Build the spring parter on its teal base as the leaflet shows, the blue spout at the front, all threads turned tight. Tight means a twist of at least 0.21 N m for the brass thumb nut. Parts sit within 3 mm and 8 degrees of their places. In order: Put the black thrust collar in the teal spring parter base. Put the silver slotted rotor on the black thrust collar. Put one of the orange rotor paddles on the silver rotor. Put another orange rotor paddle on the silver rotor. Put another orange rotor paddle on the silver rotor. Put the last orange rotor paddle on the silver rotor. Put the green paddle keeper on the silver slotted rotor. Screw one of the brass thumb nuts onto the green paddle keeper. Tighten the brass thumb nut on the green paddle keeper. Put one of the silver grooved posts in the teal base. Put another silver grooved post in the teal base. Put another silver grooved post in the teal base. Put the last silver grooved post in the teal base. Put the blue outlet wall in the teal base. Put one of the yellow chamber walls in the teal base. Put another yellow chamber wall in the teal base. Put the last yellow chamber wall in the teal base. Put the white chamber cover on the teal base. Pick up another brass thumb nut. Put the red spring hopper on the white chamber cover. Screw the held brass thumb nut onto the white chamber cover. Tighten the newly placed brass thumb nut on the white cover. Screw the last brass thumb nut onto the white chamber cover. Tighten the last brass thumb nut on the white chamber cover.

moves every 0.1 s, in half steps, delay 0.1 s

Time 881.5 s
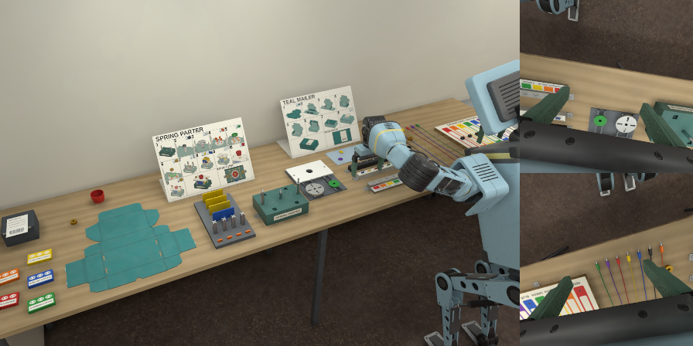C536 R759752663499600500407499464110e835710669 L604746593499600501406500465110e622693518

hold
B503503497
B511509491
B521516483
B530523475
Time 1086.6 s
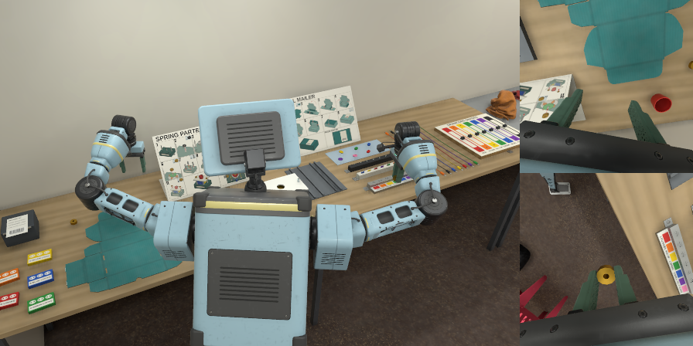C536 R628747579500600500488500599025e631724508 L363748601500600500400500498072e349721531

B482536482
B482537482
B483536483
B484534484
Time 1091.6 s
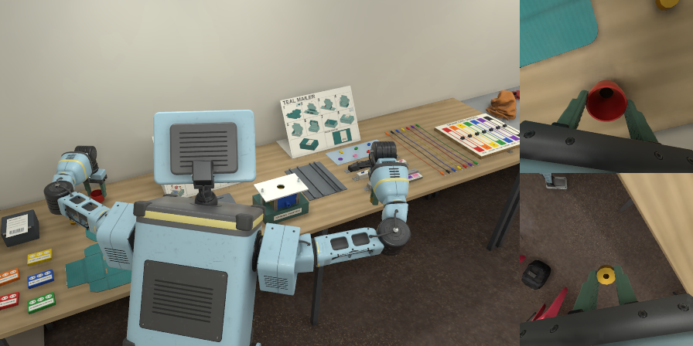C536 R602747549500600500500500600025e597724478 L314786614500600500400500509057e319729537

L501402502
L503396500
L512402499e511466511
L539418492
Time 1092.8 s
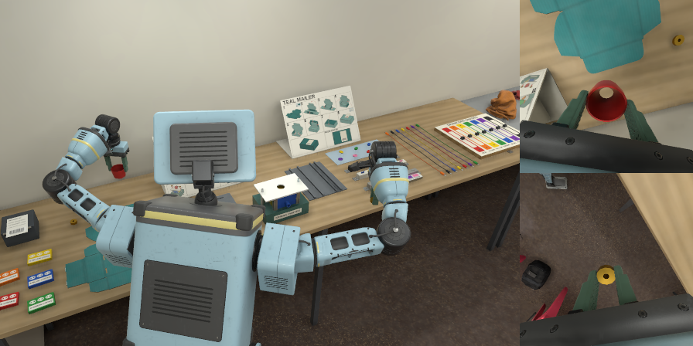C536 R602747548500600500500500600025e597725478 L353750606500600500400500509057e323719541

L602490482
L601490483500500500500
L601490480e533480533
L602488479e535478531
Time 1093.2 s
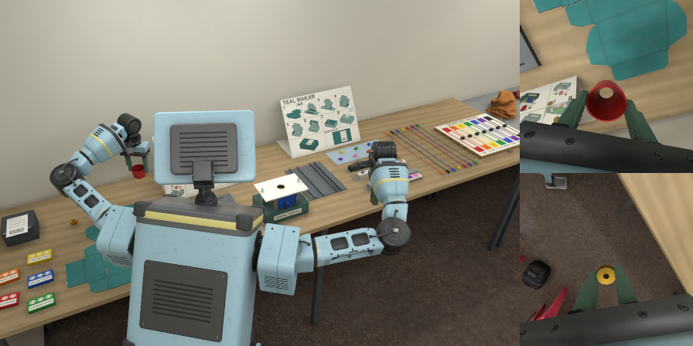C536 R602747549500600500500500600025e596724478 L378747602499600500400499509057e329716548

L601488480e543476535
L601490480
L602488482
L602488482
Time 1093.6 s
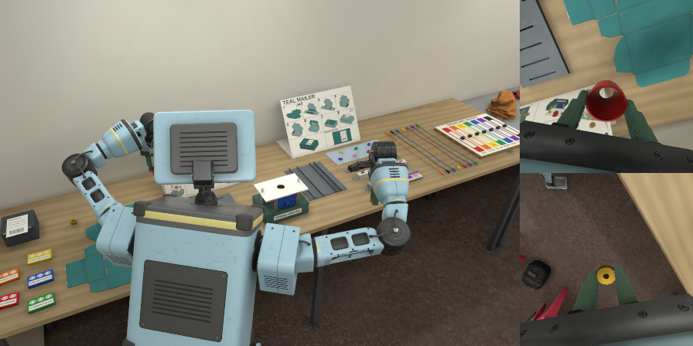C536 R602747548500600500500500600025e597724478 L398745598500600500400500509057e340711557

L601488480e563476535
L599488481502500499500e567472531
L599488481e570474529
L601490480e578478528
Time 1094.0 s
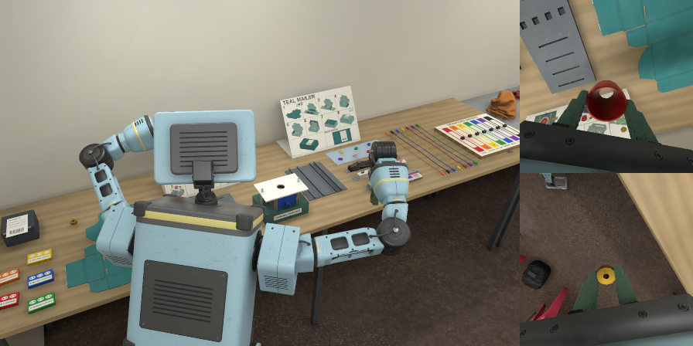C536 R602747548500600500500500600025e596724478 L421743594500600500400500509057e355706564

L601488480e584480526
L602488482e584480521
L599488481e585480515
L595490482e587484511
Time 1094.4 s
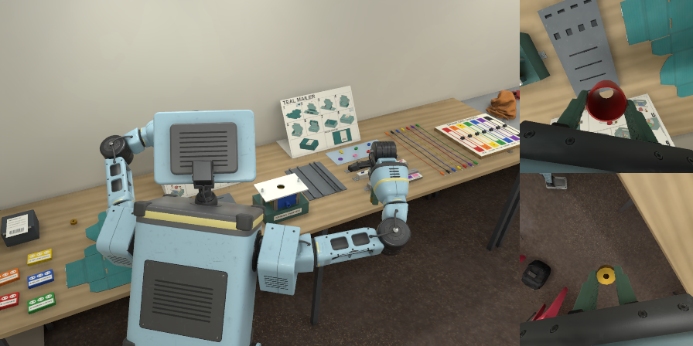C536 R602747548500600500500500600025e597724478 L446740590500600500400500509057e374701569

L589492481e581486506
L566500487
L539504492
L516504498
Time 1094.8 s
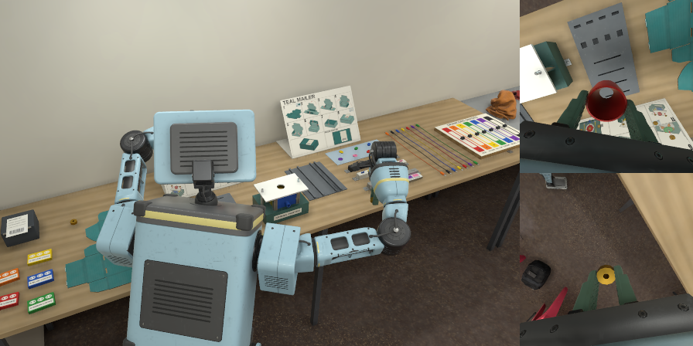C536 R602747548500600500500500600025e597724478 L460739587500600500400500510057e387700570

hold
L500500500
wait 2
B500496500
B500489500
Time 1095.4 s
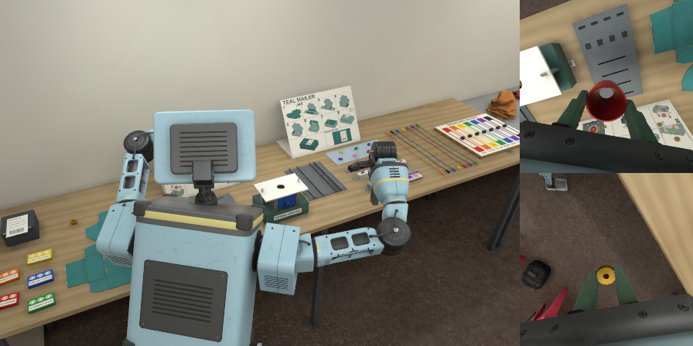C536 R602747548500600500500500600025e597724478 L461739587500600500400500510057e388700570

B500482500
L506500498501500502500 B501475501
B501471501
B501469501
